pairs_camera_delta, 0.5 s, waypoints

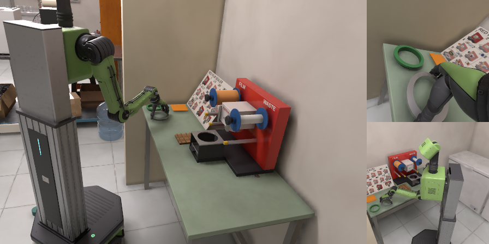R -162 -48 1771, -6 88 47, 54 -36 76, 96, tips 16 -21 118, 21 112 121, 4 112 123, -13 109 120. Base. Camera 775, 8 -89 -44

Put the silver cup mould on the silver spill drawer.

position x=+10 y=-63 z=-27 rotation rx=+0.0 ry=+0.5 rz=+0.1 thumb thumb_x=-2 thumb_y=+16 thumb_z=+4 index index_x=+0 index_y=-14 index_z=+5 middle middle_x=+0 middle_y=-9 middle_z=+2 ring ring_x=+0 ring_y=-3 ring_z=+1 | base forward=+0 left=+0 turn_left=+0.0
